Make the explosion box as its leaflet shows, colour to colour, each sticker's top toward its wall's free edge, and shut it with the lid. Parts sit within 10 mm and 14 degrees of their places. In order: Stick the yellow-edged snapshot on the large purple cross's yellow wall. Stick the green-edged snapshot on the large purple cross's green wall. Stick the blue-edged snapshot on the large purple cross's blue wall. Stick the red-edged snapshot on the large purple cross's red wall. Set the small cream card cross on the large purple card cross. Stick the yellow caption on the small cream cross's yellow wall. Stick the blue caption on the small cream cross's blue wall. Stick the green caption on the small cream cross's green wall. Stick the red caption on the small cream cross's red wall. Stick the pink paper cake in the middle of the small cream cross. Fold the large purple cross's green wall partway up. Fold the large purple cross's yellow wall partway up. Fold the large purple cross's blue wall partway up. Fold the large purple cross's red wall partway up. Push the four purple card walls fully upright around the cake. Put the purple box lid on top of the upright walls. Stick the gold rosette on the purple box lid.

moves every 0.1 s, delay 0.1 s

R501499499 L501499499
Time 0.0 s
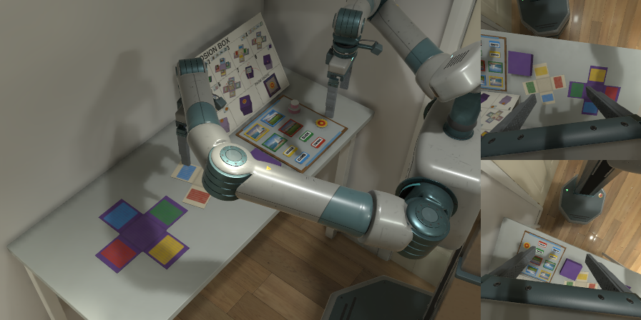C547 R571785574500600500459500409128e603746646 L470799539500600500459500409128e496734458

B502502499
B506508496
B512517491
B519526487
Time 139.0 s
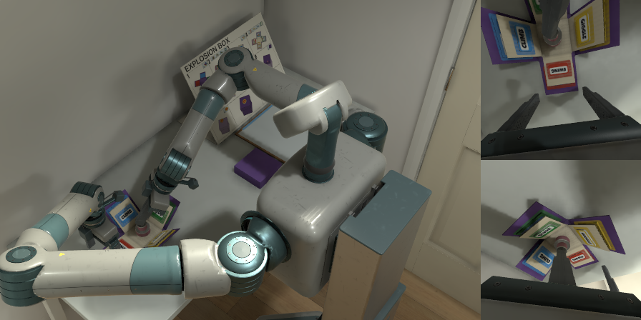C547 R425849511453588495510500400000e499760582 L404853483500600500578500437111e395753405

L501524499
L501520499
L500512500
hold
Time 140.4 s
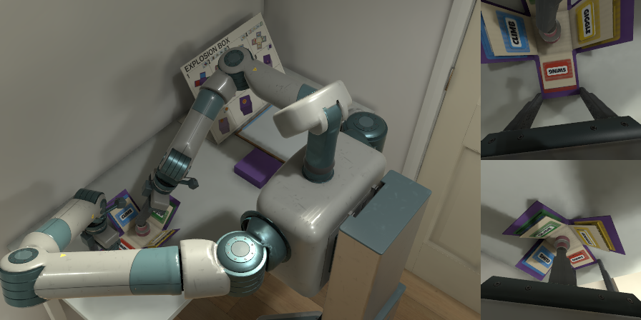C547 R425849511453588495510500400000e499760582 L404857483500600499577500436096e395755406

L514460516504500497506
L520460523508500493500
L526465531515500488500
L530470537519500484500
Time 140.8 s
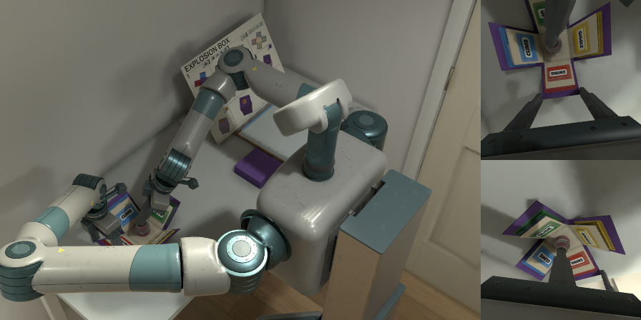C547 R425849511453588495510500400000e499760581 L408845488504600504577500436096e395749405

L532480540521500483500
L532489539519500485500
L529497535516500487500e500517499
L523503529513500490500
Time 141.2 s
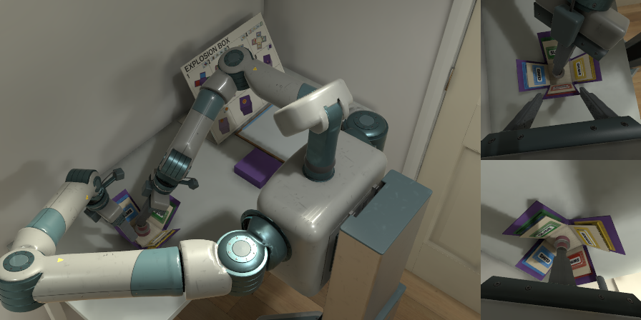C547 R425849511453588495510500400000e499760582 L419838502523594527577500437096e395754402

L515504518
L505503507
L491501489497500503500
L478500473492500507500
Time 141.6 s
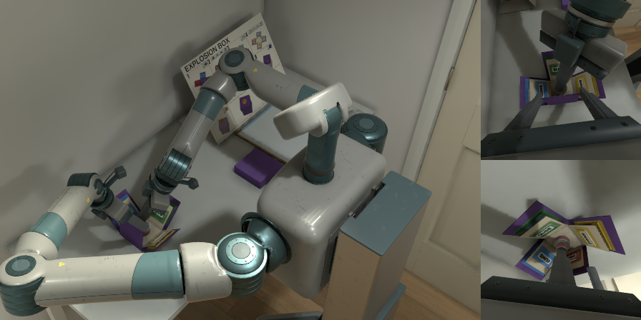C547 R425849511453588495510500400000e499761582 L423838506528590533577499437095e395756402

L469506461488500510500
L467513459488500510500e502492488
L473516466491499507500e502496490
L481515476495499504500
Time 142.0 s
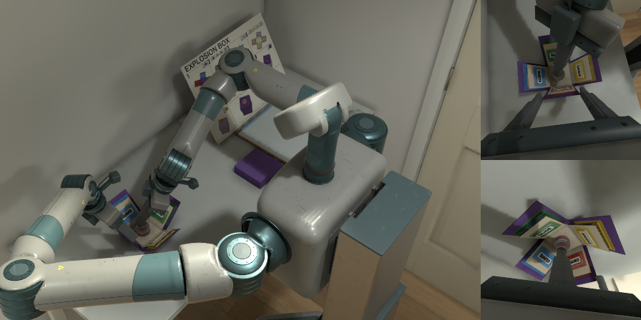C547 R425849511453588495510500400000e499761582 L413840494519596522577500436096e396753397

L490509487
L496503494499500501532
hold
L500499499
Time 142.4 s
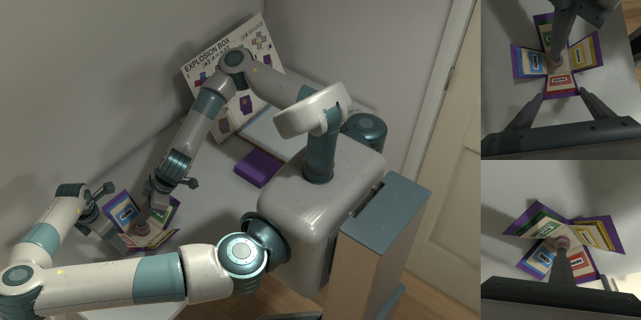C547 R425849511453588495510500400000e499761582 L409843490517596520577500436128e396754395

hold
L501501500500500500500
L500506499506500495500
L499512498512500490500
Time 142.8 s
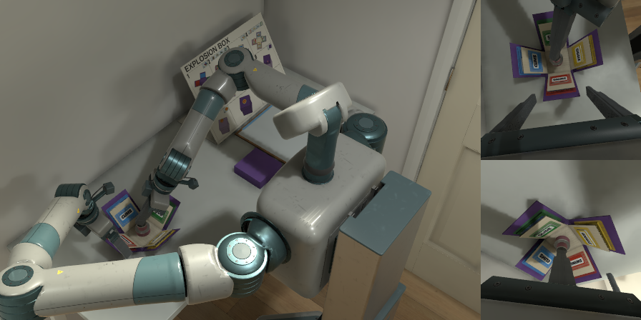C547 R425849511453588495510500400000e499761582 L409844490517596520577500436128e396754394

L498517496517499486500
L498517496519499485500
L498512497514499490500
hold
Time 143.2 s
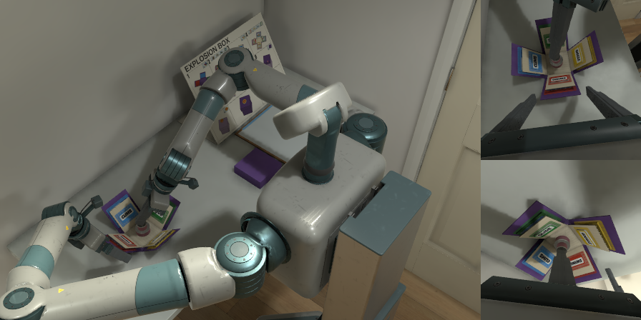C547 R425849511453588495510500400000e499761582 L408850488532586539577499437128e399764382

hold
L501500501
hold
hold
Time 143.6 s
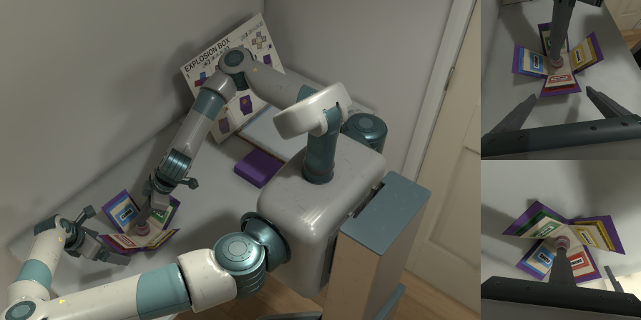C547 R425849511453588495510500400000e499761582 L408850488533585541577500437128e400765382

hold
L505506508502502498500
L508513517504504495500
L512519524506506494500
L512520525507506494500
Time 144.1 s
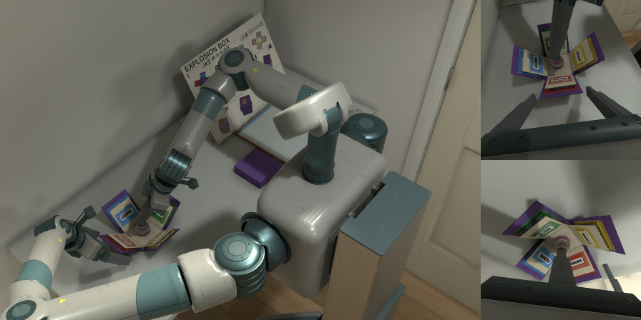C547 R425849511453588495510500400000e499761582 L410854492538582542575499434128e399768386

L511516523505505496500e496515523
L510511519503504498500
L510505516
L510503512
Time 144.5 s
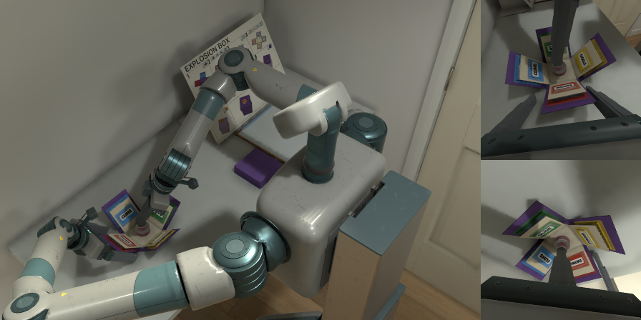C547 R425849511453588495510500400000e499760582 L413858499544579544571499430128e398772392

L508501509500501500500
L506500505500501500500
L507499499500502500500
L510499495
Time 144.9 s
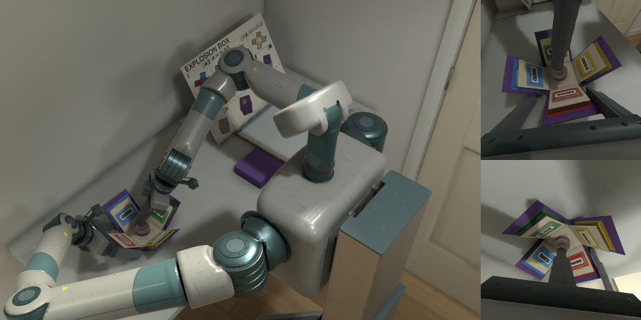C547 R425849511453588495510500400000e499760582 L415859501544579543570499429128e397773395

L513499492500504500500
L514499492500505500500
L512500495500504500500
L508500498500501500500
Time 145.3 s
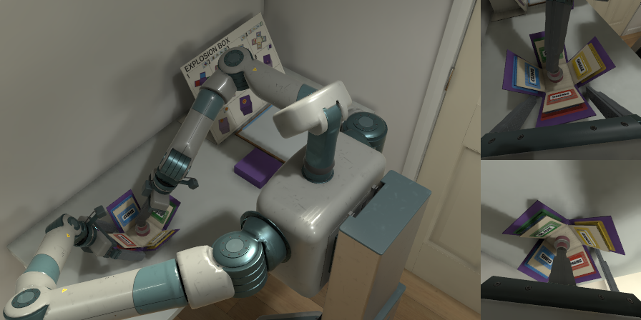C547 R425849511453588495510500400000e499760582 L418859499546579542568500427128e398773393

L506500501500496500500
L506499503500492500500
L506499503499493500500
L503498503500495500500
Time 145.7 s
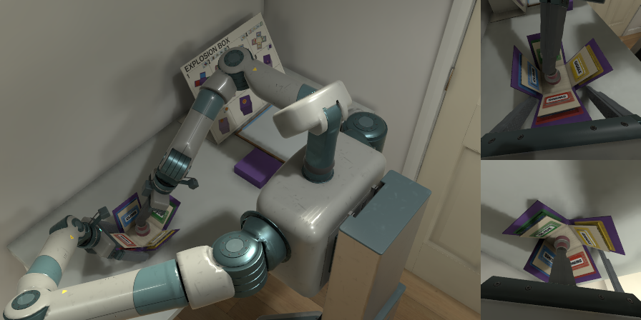C547 R425849511453588495510500400000e499760582 L420859500543579545572500431128e398772391

L498495505503497497500
L495492507507497494500
L497490509514497487500
L502490510522496481500
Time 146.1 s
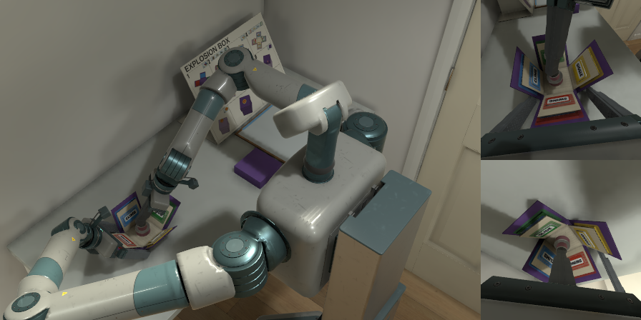C547 R425849511453588495510500400000e499760582 L419857501545575549574500433128e399775389

L507492511527497477500
L511493514529498476500
L515495519529498476500
L518497523528498478500
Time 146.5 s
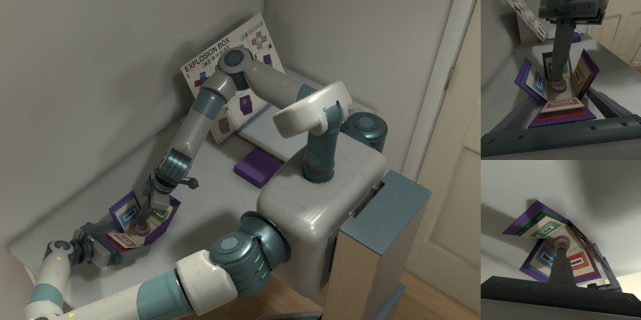C547 R425849511453588496510500400000e500760582 L422855505559544568576499435128e405794385

L515499518520498484500
L510498511e508524511
L509492510
L512484513
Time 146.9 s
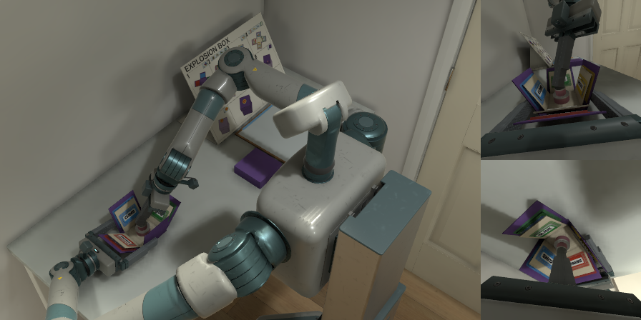C547 R425849511453588495510500400000e499760582 L426854510563517576577500436128e409805387

L518479520
L521480524
L523493527
L523507527
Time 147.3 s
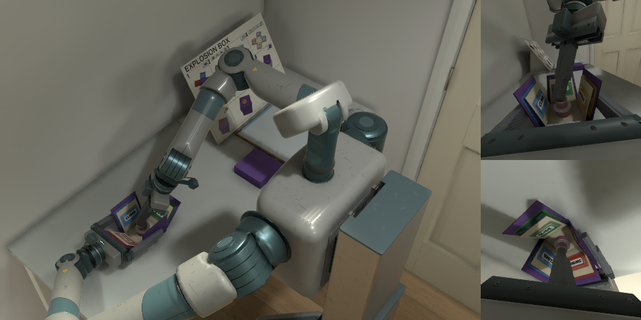C547 R425849511453588496510500400000e499760582 L432848518563517576577500436128e408804390

L517512519
L510508510500500500476
hold
hold
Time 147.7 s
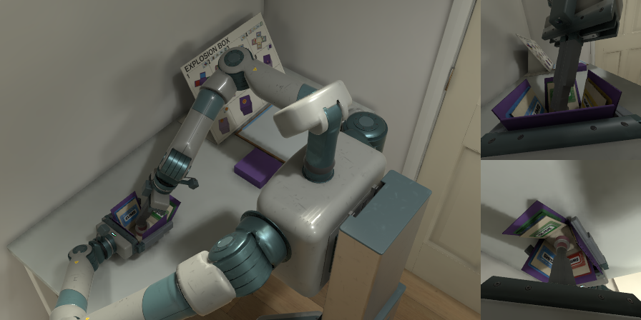C547 R425849511453588495510500400000e499760582 L436851523563517576577500436108e409807394

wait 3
R502500499
R502495499
R506488500
R511478500
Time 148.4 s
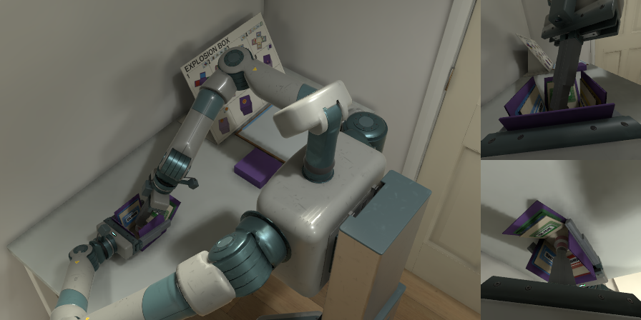C547 R425848511454588495510500400000e499759582 L436851523563517575577500436104e409807394

R518467502
R523459504499501500530
R526461510495506497500
R527470517490512494500
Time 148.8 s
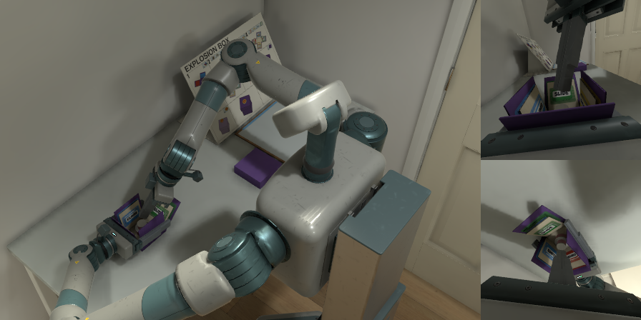C547 R430838512453588495509499400027e504751586 L436851523563517576577500436104e409807394

R525484525484520490500
R523497531479525487500
R521504536477530484500e538512529
R521507538477532482500 Le498499503
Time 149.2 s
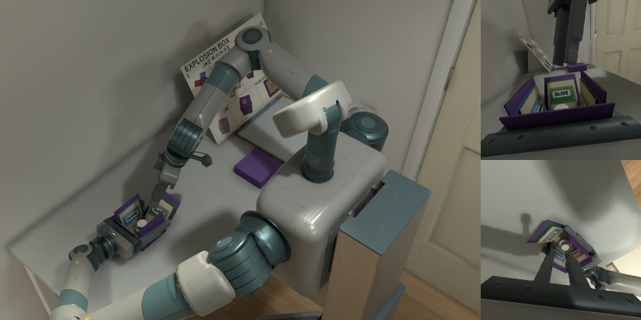C547 R439833520462592488485481403030e516752596 L436851523563517576577500436104e409808394

R519507534479530482500
R517509529483526484500
R511518519488520487500
R504525509492514491500
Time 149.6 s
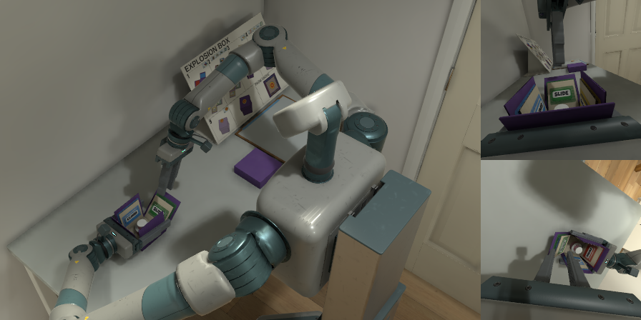C547 R445837533475594476446466423030e525756602 L436851523563517576577500436104e408807394

R499528500
R496522495499503498500
R491506488502501498500
R485491481505500496500
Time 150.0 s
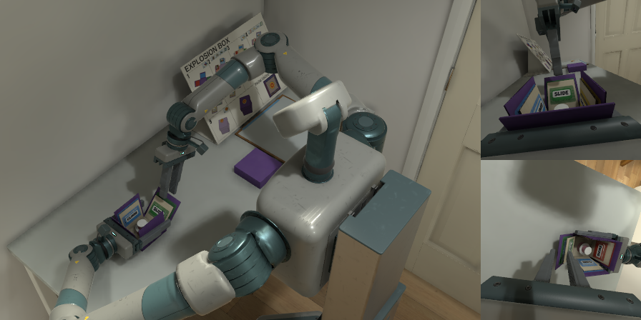C547 R444844532479594474439467428030e523762600 L436851523563517576577500436104e408807394

R483484478507500495500
R484484479508500494500
R490490486506500495500
R496493493503500498470
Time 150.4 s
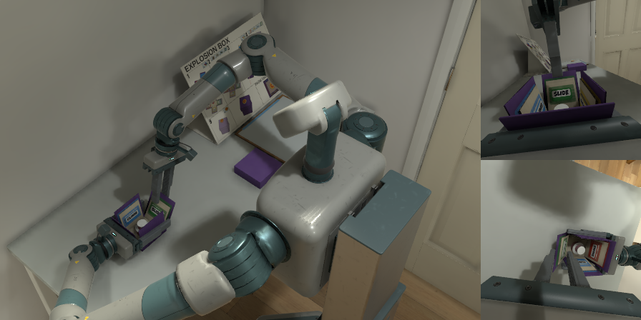C547 R438840525484597481437475426030e510756592 L436851522563517576577500436104e408807394

hold
hold
R501499500500500500500
R500499499501500499500 L501500501
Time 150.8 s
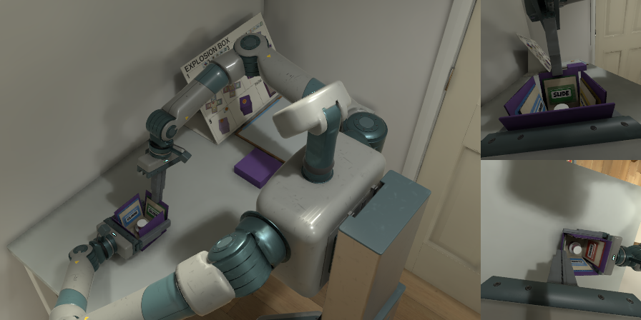C547 R438839525485597482437477426001e510755591 L436851523563517575577500436104e408807394

R497499495506500495500 L504503503
R494498491512500490500 L507506507
R491498487517500487500 L509507509
R490499486518500486500 L509507510
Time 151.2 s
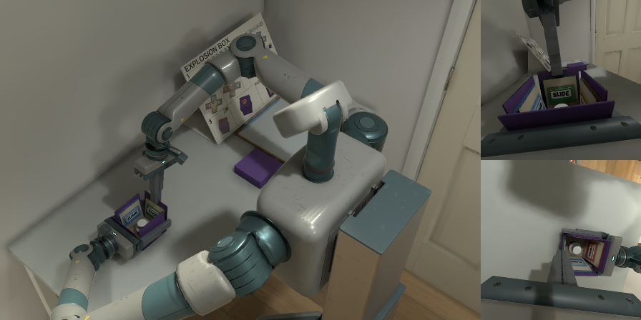C547 R436839523493599491436488424001e500751582 L437853524563517575577500436104e409808396

R493500489513500490500 L506505507500500501500
hold
R500500499 L503500503
L503499502500500500490
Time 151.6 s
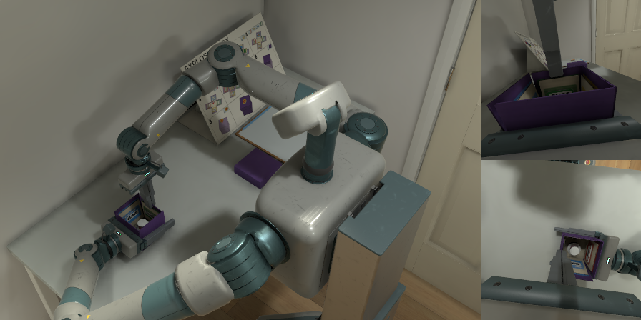C547 R433839519505600505436507424001e491749571 L438855526563517575577500436104e409809398

L502498502500500500490
hold
hold
hold
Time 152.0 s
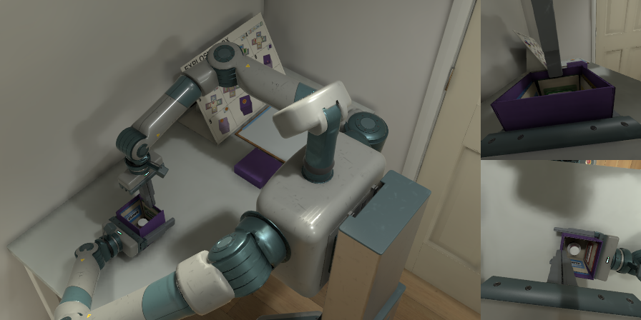C547 R433839520504600505436507424001e491749571 L439855526563517575577500436101e409810398

hold
R501500499499500501517
hold
hold
hold
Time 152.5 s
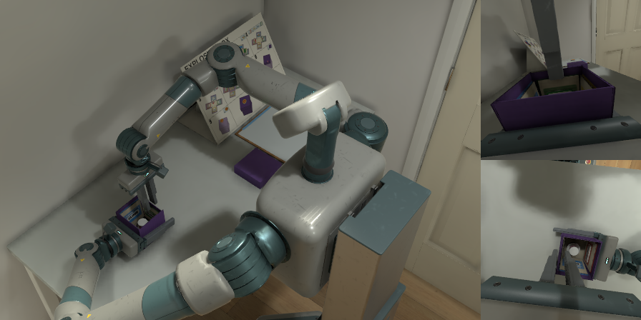C547 R433839520504600505436506424018e492749572 L439854526563517575577500436101e409810398

R502494500
R502485500e500491499
R505478502e503486502
R510475506e508481507
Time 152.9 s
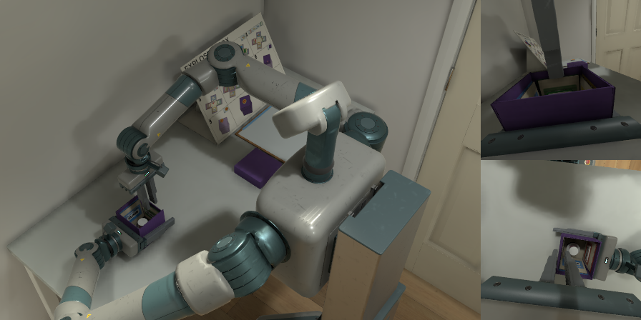C547 R433837520504600504436506424018e492746572 L439854526563517575577500436101e409809398

R521480514500500500540e516485517
R534487522499500500540 L502499500
R546494531499501500540
R556498538499501500540
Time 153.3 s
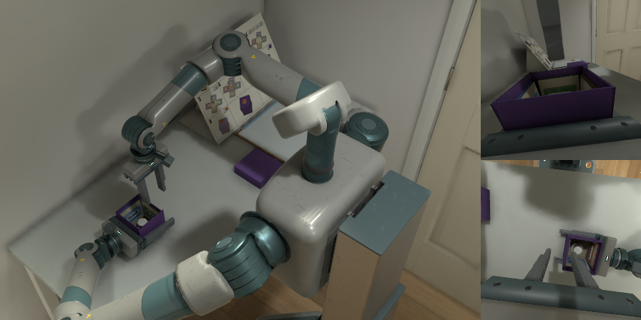C547 R441830524503600504435505424072e500742581 L439854526563517575577500436101e409810398

R563499542499500500540
R566499543499500501530
R567499543e564497545
R567499544499500500500e568497541
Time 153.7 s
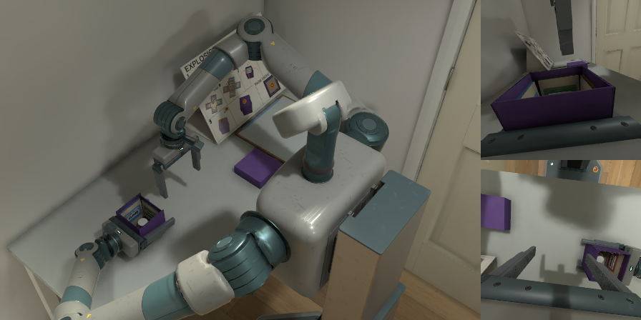C547 R464830540501600503435503424128e520741597 L439854526563517575577500436101e409810398

R567500544e572498538
R567500544499501500500e577502534
R567499544499501500500e580504529
R567499544499501500500e586506525
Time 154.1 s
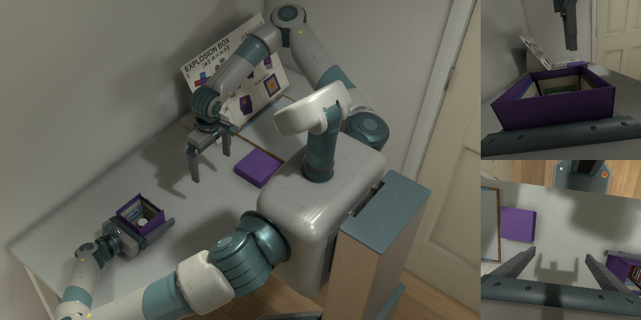C547 R486830555500600502435501424128e546740609 L439854526563517575577500436101e409810398

R565502543499500500500e587508519
R563508541499500500500e586513513
R554519535e573518508
R541533527e550524504
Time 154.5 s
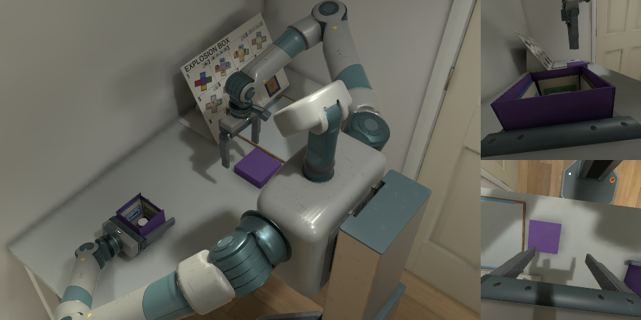C547 R505832568499600500435500424128e576744615 L439854526563517575577500436101e409809398

R526539516e528524503
R513535508e510521502
R505524503e500514501
Re498506501
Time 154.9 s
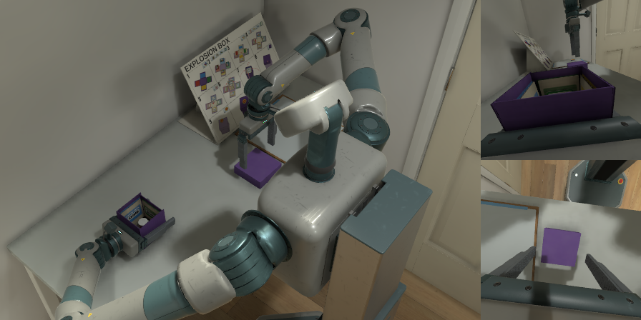C547 R514844574500600500435500424128e583752615 L439854526563517575577500436101e409810398

R501504499500500500500
hold
hold
hold
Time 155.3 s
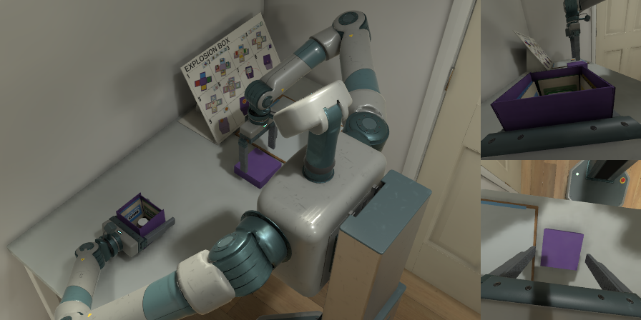C547 R514846574500600500435500424128e583752615 L439854526563517575577500436101e409810398

hold
hold
R500498498
hold
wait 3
